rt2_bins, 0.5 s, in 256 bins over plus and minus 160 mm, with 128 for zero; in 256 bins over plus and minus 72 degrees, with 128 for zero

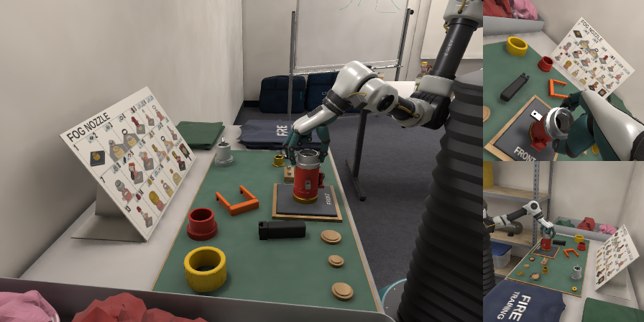R 485 -311 142, 0 0 -100, 76 -65 0, 54, tips 11 12 124, 24 82 125, 5 79 125, -10 43 56, -22 42 51. Base. Camera 1085 191 490, -55 -72 -42, -79 62 -2

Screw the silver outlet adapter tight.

0 128 128 127 128 128 128 47 124 106 129 129 143 129 129 142 129 128 127 131 128 128 130 128 128 128
